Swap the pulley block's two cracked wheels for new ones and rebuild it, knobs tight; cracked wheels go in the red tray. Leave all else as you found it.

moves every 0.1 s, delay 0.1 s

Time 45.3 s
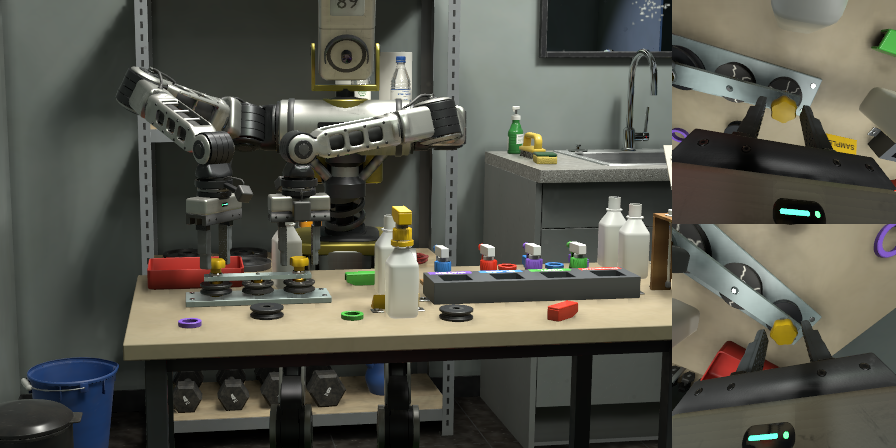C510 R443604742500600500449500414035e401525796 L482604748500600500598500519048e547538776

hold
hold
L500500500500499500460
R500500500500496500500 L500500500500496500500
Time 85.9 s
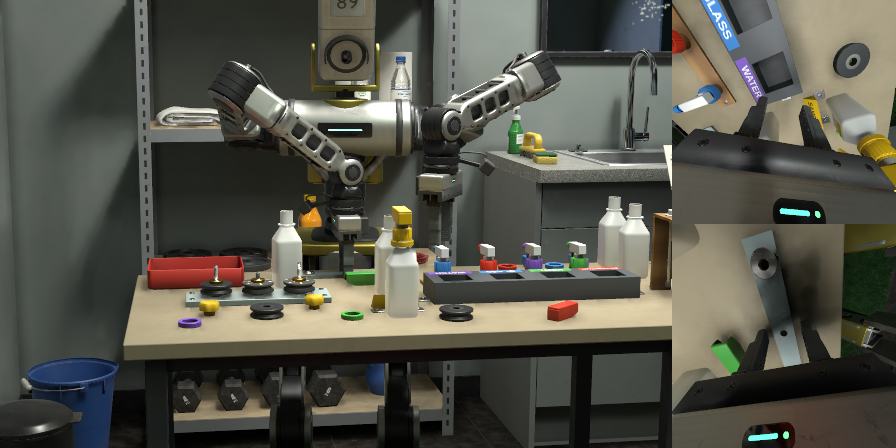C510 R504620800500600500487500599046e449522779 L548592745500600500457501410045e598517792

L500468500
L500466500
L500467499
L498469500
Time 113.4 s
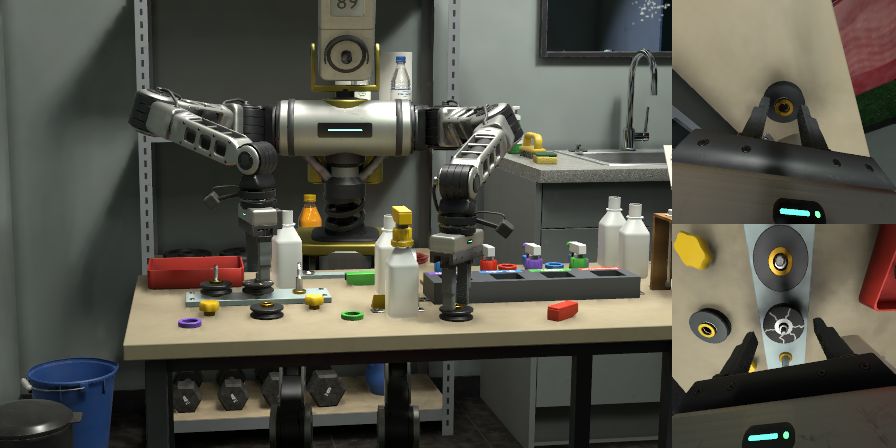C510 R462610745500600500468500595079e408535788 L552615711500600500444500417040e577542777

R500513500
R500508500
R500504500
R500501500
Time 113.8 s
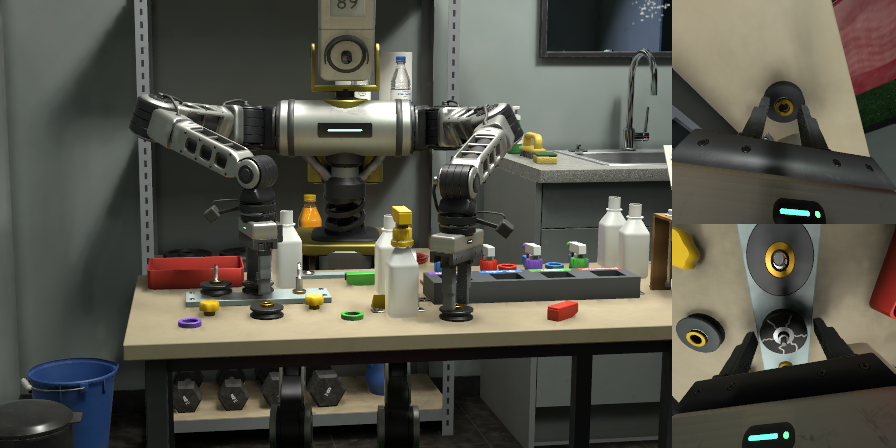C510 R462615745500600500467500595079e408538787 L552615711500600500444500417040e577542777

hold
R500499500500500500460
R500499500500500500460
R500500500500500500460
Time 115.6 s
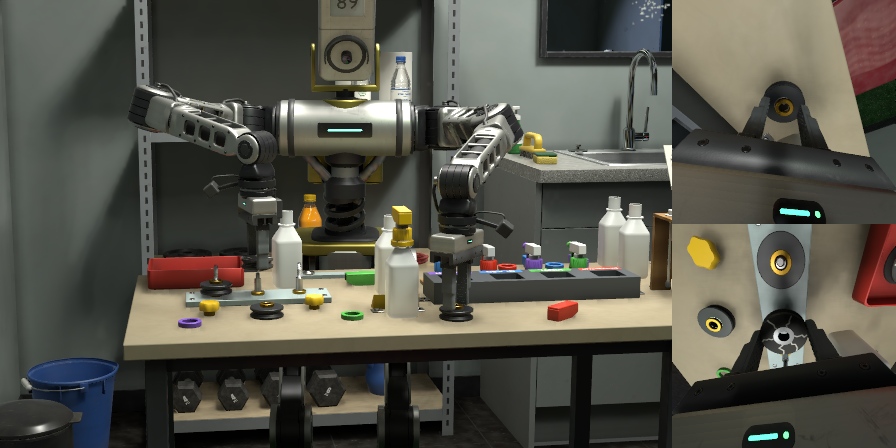C510 R462602745500600500468500595058e407533789 L552615711500600500444500417040e577542777

R480481518500503500500
R469488527500504500500e470492528
R462492533500504500500
R459496537500505500500
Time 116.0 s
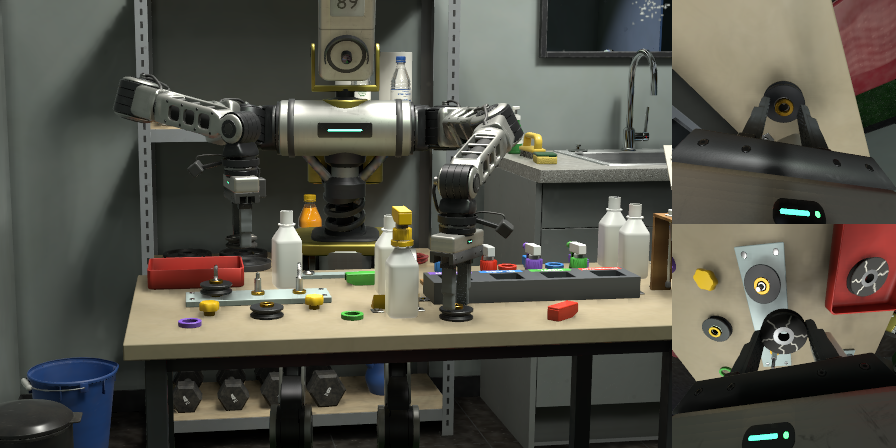C510 R452595754500600499472501596058e399529797 L552615711500600500444500417040e577542777

R458499538501505500500
R459502537501504500500
R459504537501504501500
R459506536501504501500
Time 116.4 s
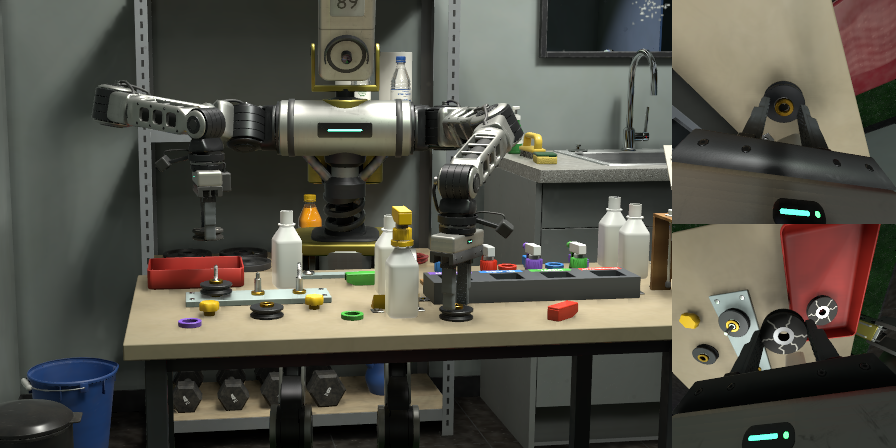C510 R434594770501600499478501598058e383533816 L552615711500600500444500417040e577542777

R461509534500504501500
R468513528500504500500
R478516520501504500500
R489516510
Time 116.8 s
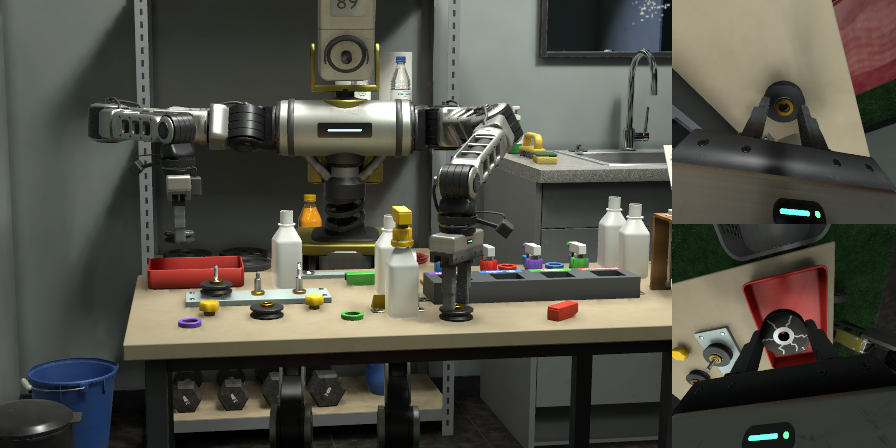C510 R419599783501600499485501599058e374543838 L552615711500600500444500417040e577542777

R496514503500501501500
R499510500
R500506499
hold
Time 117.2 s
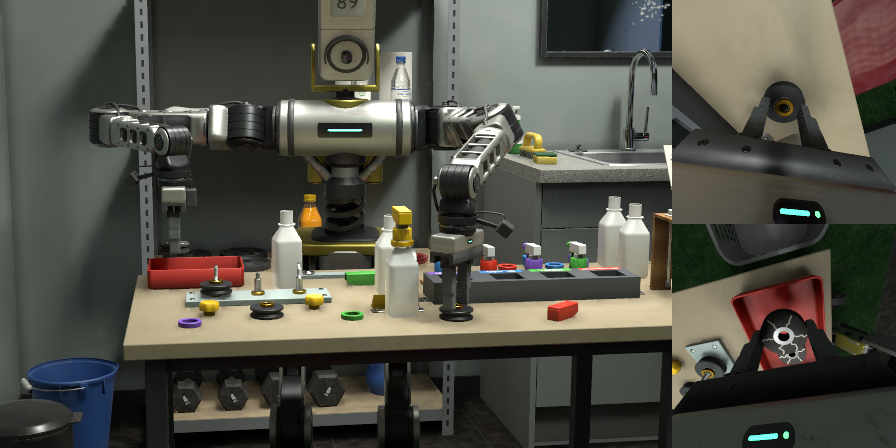C510 R418604785500600500486500599058e374546842 L552615711500600500444500417040e577542777

hold
hold
R501506499
R501513499
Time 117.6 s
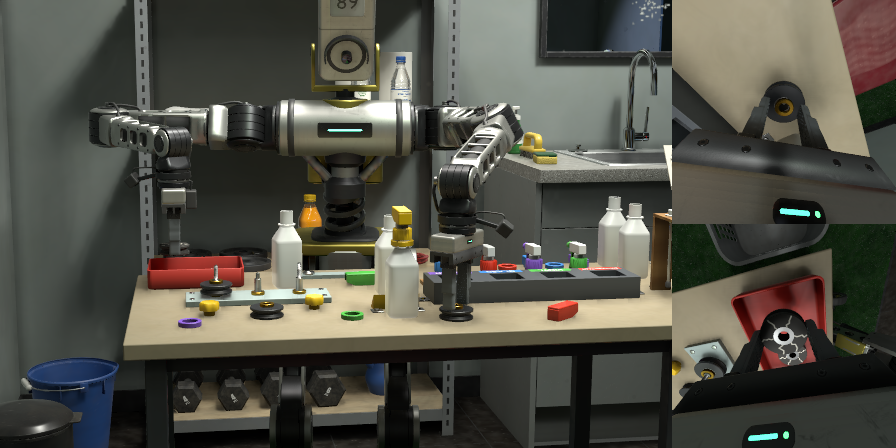C510 R418605784500600500486500599058e374546842 L552615711500600500444500417040e577542777

R500522499
R500527500
R500524500
R500517500
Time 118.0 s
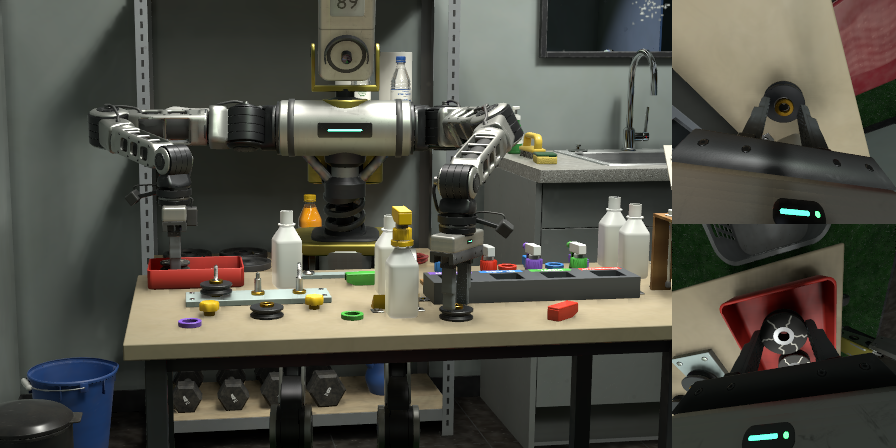C510 R418615784500600500486500599058e374546840 L552615711500600500444500417040e577542777

R500510500
R500506500500500500511
hold
hold
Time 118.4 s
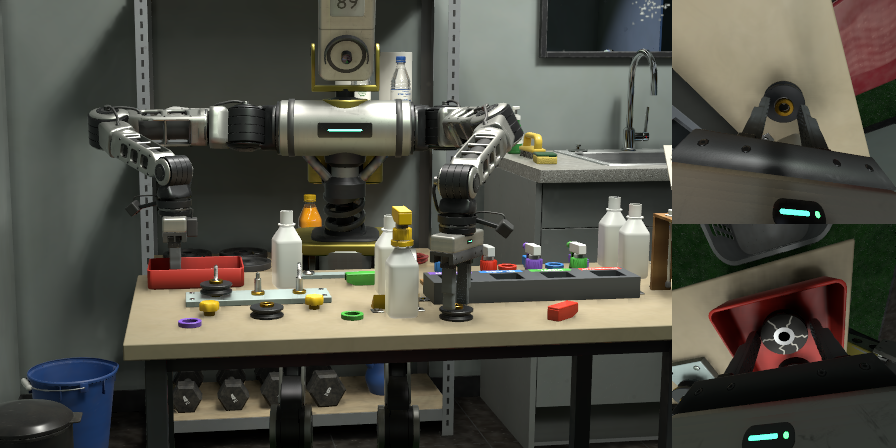C510 R418619784500600500486500599069e374546839 L552615711500600500444500417040e577542777

hold
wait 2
R500494500
R500487500
R500477500
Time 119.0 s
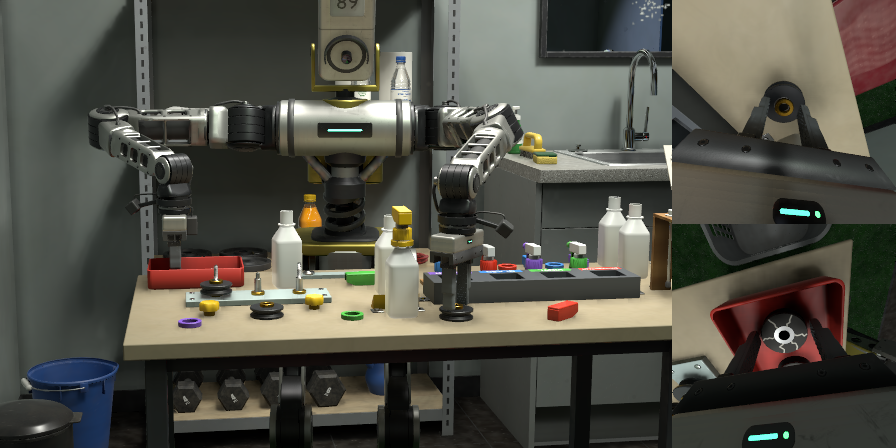C510 R418617784500600500486500599069e374546839 L552615711500600500444500417040e577542777

R500470500
R500466500
R501466499500500500511
R507474491
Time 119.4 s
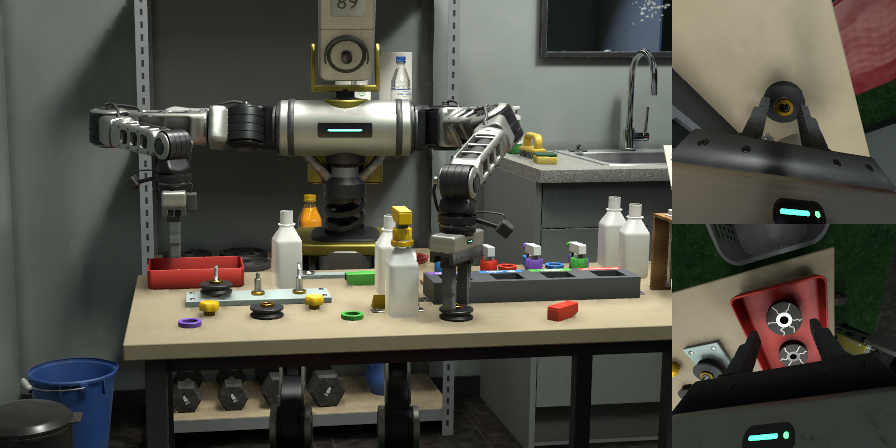C510 R418604784500600500486500599069e374546841 L552615711500600500444500417040e577542777

R514483481500499500500
R521489470501498500500
R526493463500498500500e515480452
R529495460500498500500e519479452
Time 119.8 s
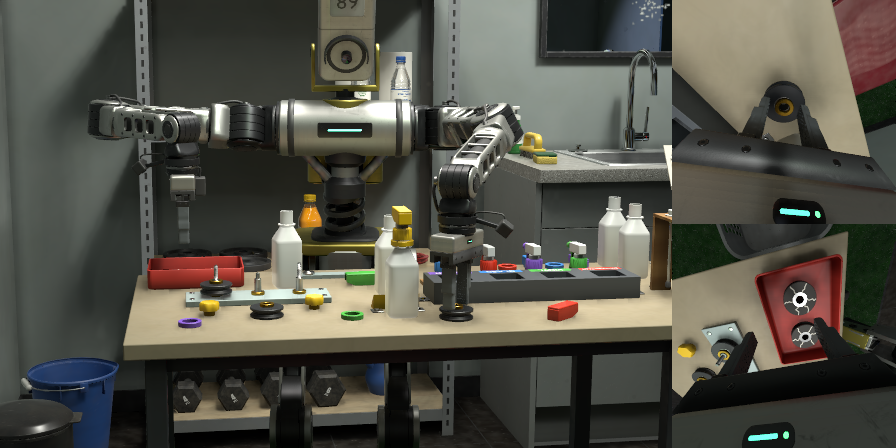C510 R425597775500600500484500599080e376541831 L552615711500600500444500417040e577542777

R529496460500498500500
R530498459500498499500
R530499459499498499500
R529500460499498500500
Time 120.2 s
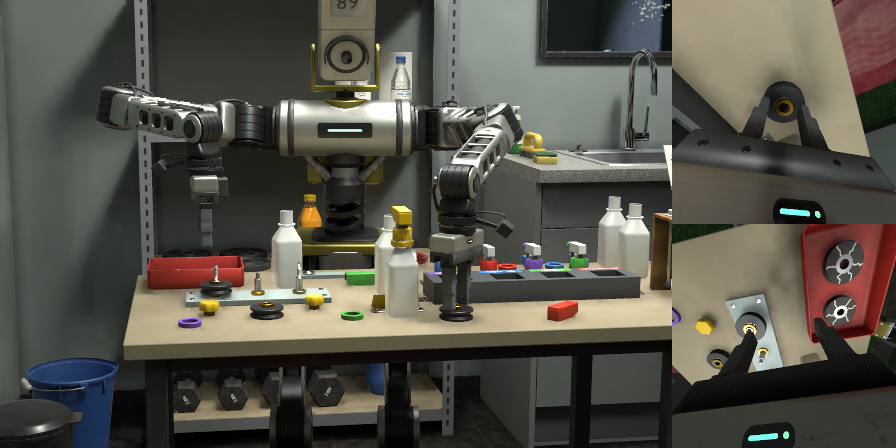C510 R438596757500600501481499598080e386534810 L552615711500600500444500417040e577542777

R529501460499498500500
R530501459499497500500
R529502459e538498468
R529503459500498500500
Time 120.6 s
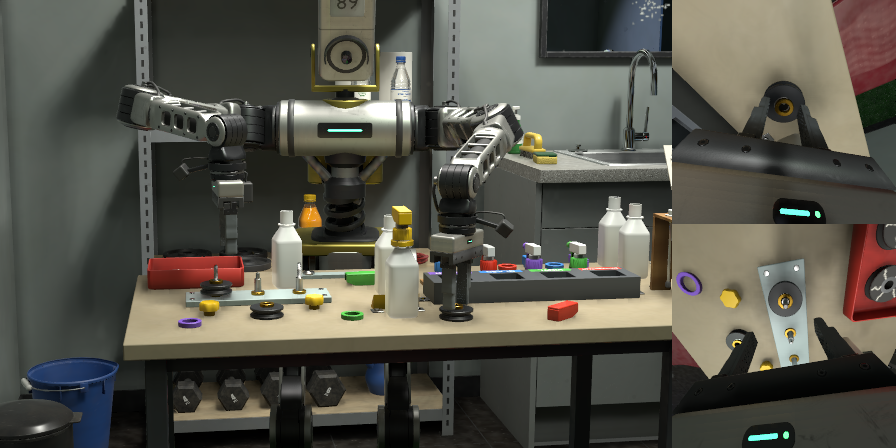C510 R451596739500600500478500598080e400533794 L552615711500600500444500417040e577542777

R528504459500498500500
R528507461499498500500
R526508463499498500500
R520510470499498500500
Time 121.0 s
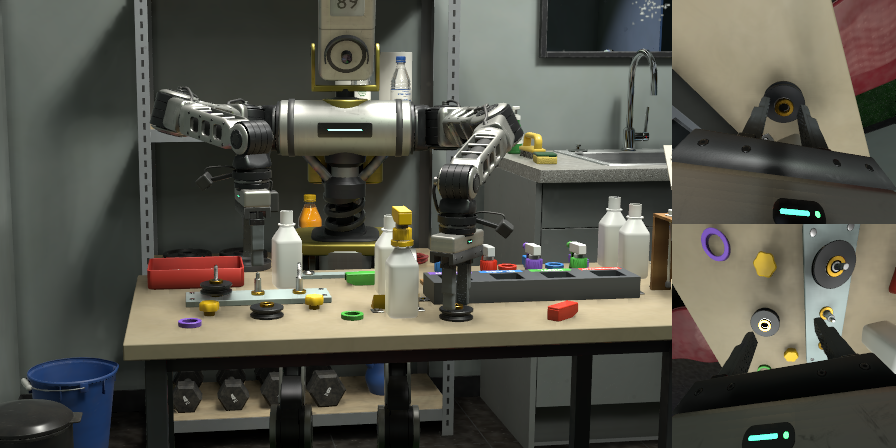C510 R464598722500600500475500597080e420535782 L552615711500600500444500417040e577542777

R514513479499498500500
R506517489
R501519496
R499517499
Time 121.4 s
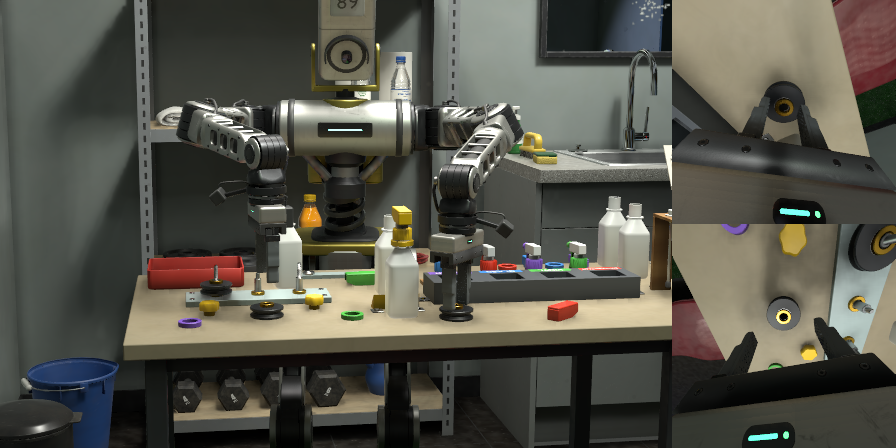C510 R469604715500600500473500596080e433540777 L552615711500600500444500417040e577542777

R500513500
R500507500
hold
R499501500
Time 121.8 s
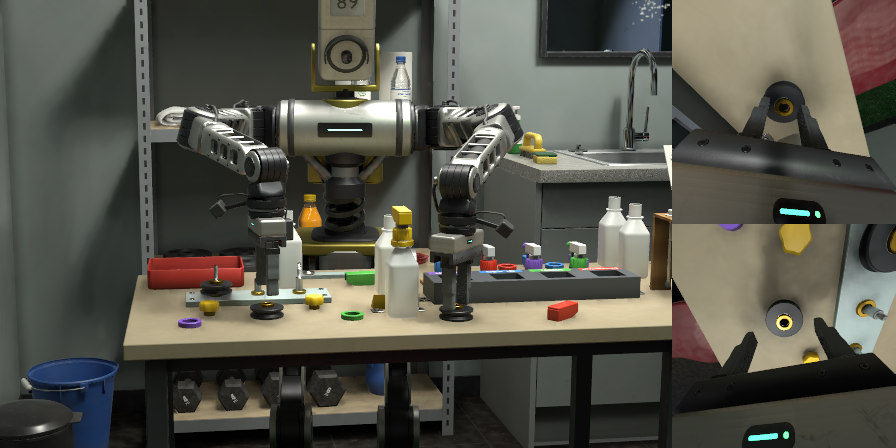C510 R469609715500600500473500596080e433543777 L552615711500600500444500417040e577542777

hold
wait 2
R500504500
R499510500
R499516500
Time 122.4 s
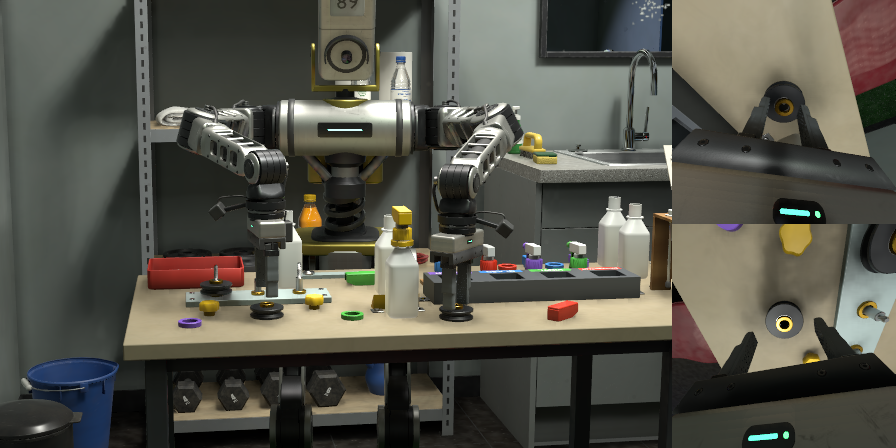C510 R469610715500600500473500596080e433544777 L552615711500600500444500417040e577542777

R500519500
R500518500
R500514500
R500509500
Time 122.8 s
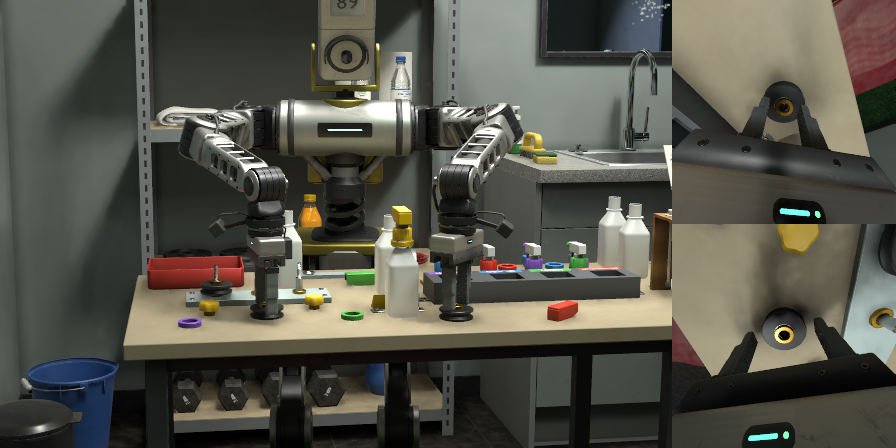C510 R468618715500600500473500596080e434548776 L552615711500600500444500417040e577542777

R500506500
hold
hold
R500500500500500500460
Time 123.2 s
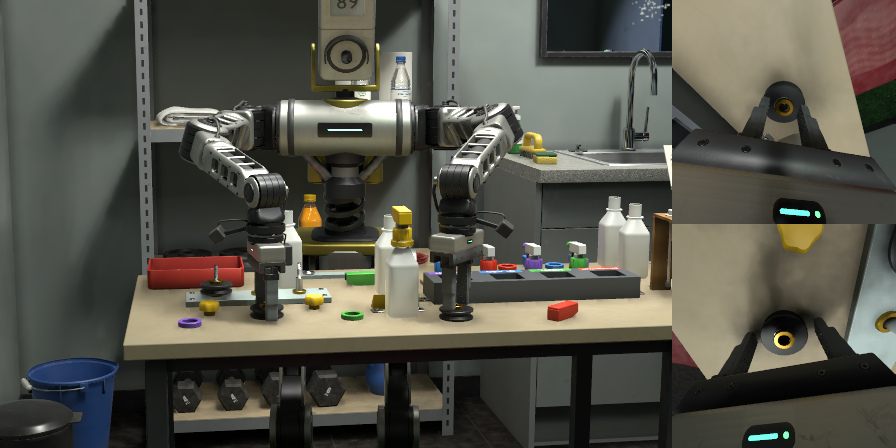C510 R468620715500600500473500596080e434549776 L552615711500600500444500417040e577542777

R500500500500500500460
R500500500500500500460
R500500500500500500490
R500500500500500500490
R500500500500500500490
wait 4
R500494500
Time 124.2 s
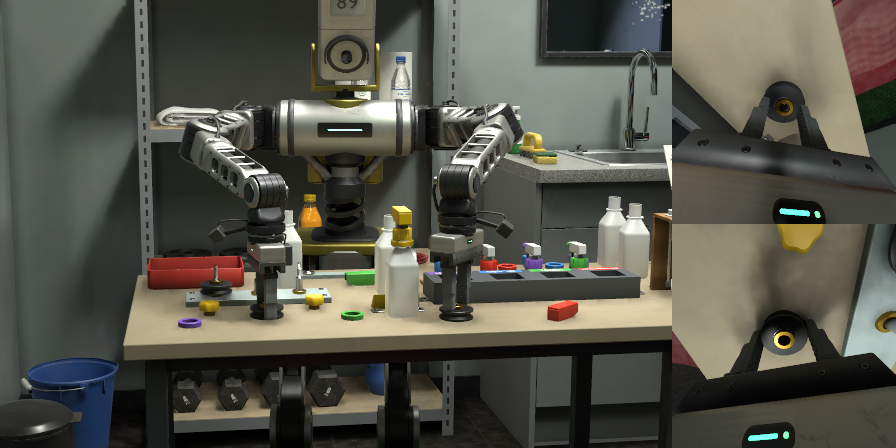C510 R468620715500600500473500596059e434549776 L552615711500600500444500417040e577542777

R500486500
R500476500
R500470500
R500465500
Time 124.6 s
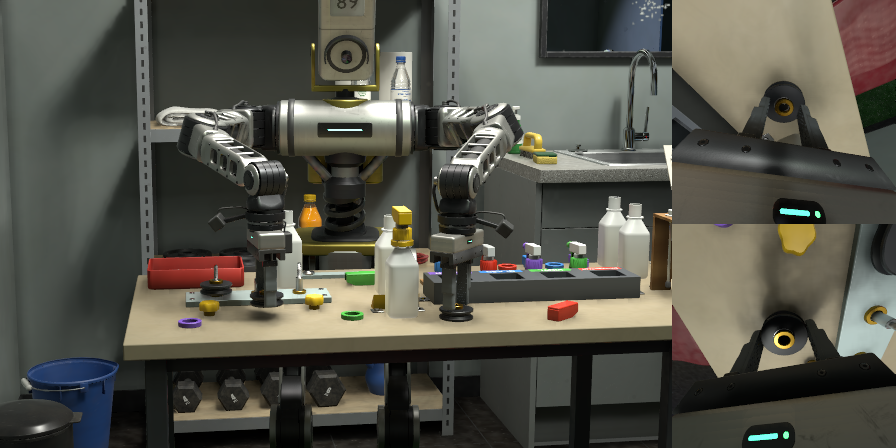C510 R468613715500600500473500596059e433546777 L552615711500600500444500417040e577542777

R500465502
R499468509501499500500
R496473518501498500500
R493479532500498500500e466479514
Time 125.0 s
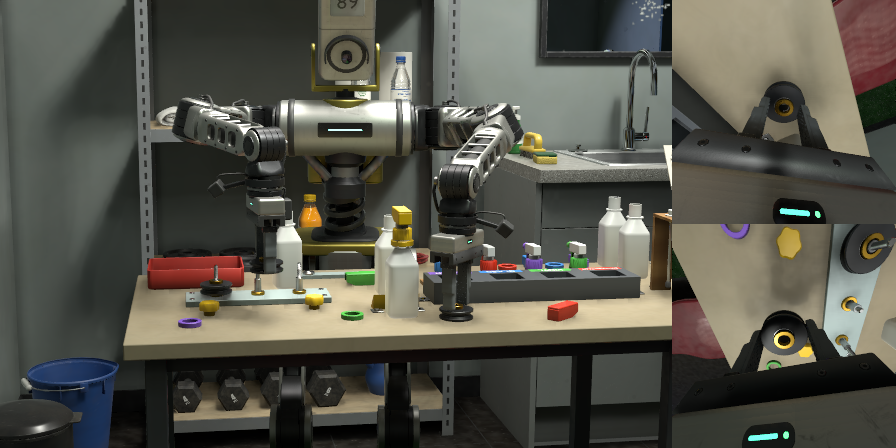C510 R468599717500600500472500596059e431539778 L552615711500600500444500417040e577542777

R491485543500498500500e459480519
R490492549
R491499548501498500500
R493508538501498500500
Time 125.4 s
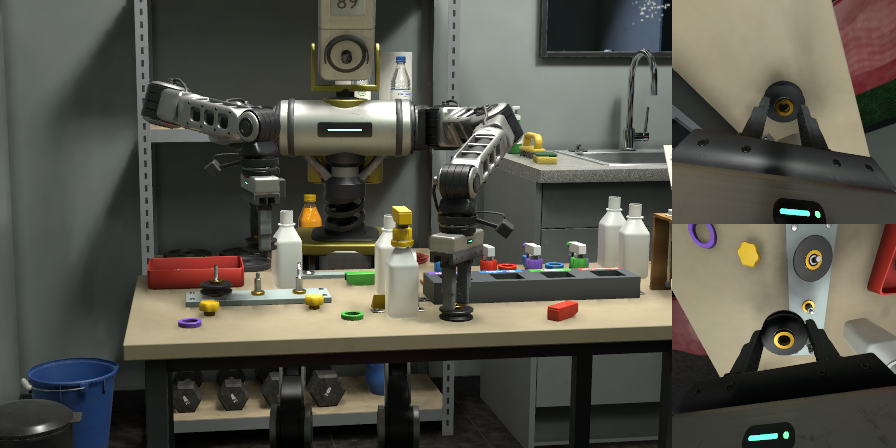C510 R464593735500600499470501595059e415531785 L552615711500600500444500417040e577542777

R495514526501498500500
R498516513
R499513504
R500509500
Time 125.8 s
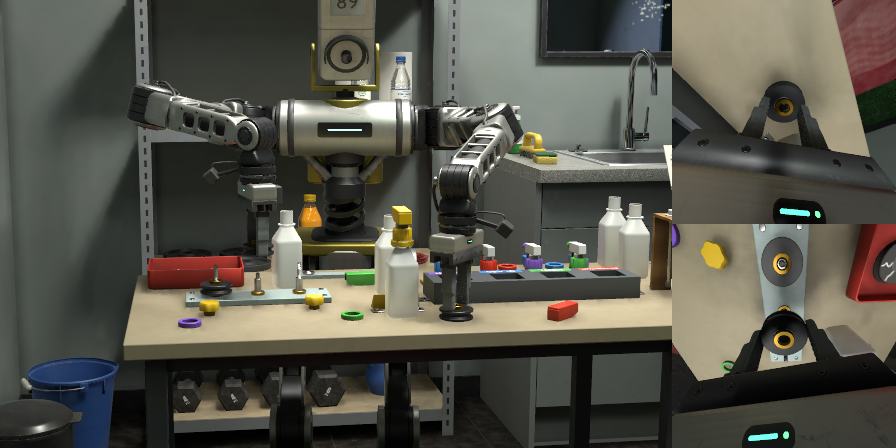C510 R462598745500600500467500595059e407532789 L552615711500600500444500417040e577542777

R500505500
hold
R500500500
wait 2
R500502500
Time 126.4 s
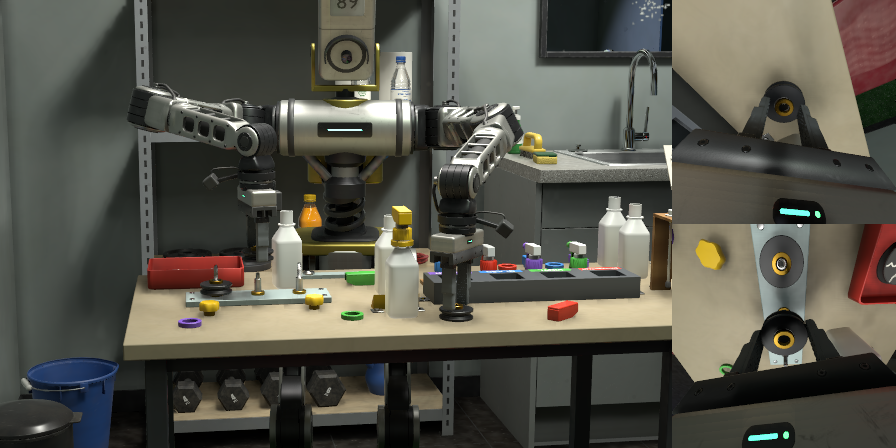C510 R462600745500600500467500595059e407533789 L552615711500600500444500417040e577542777

R500505500
R500510500
R500513500
R500516500
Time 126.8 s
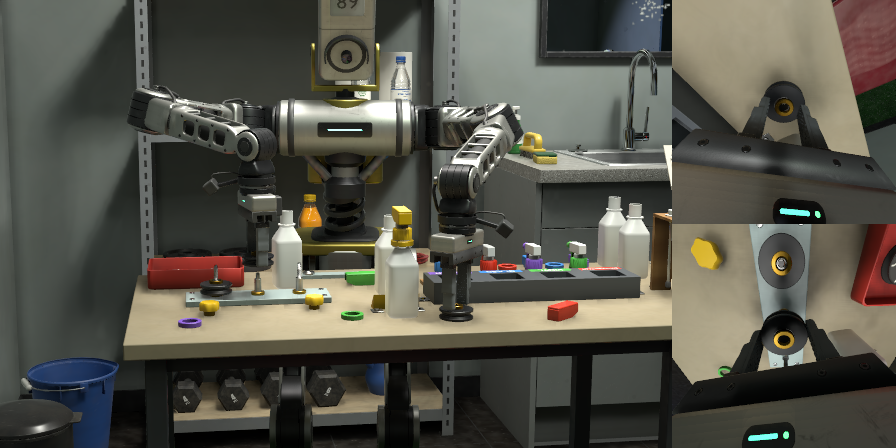C510 R462603745500600500467500595059e407534789 L552615711500600500444500417040e577542777

R500516500
R500516500
R500515500
R500514500e501503499
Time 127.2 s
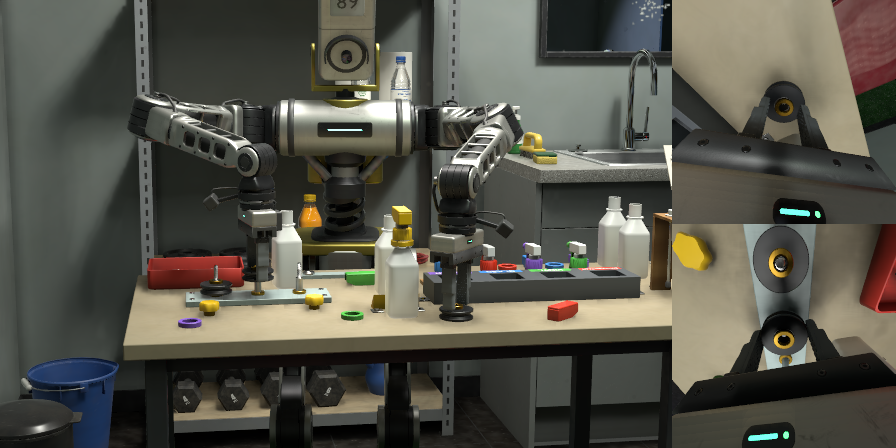C510 R462611745500600500467500595059e407538788 L552615711500600500444500417040e577542777

R500513500
R500508500
R500505500500500500515
hold
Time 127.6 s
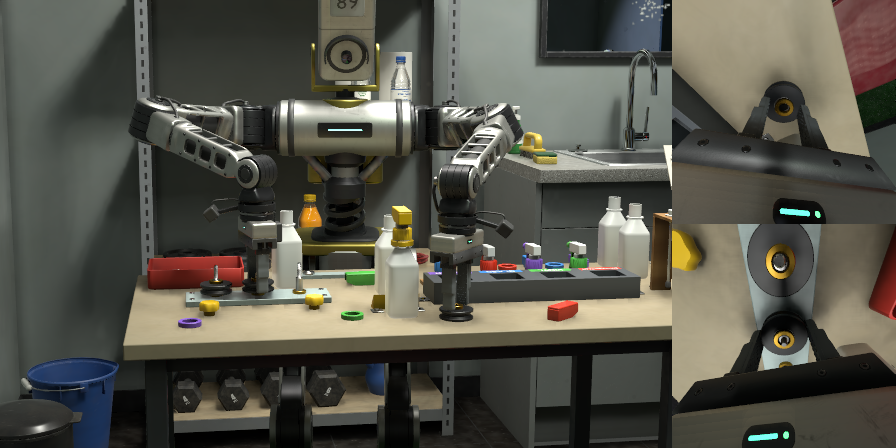C510 R462615745500600500467500595059e408539787 L552615711500600500444500417040e577542777

hold
hold
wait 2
R500494500 L500495500
R500488500 L500489500
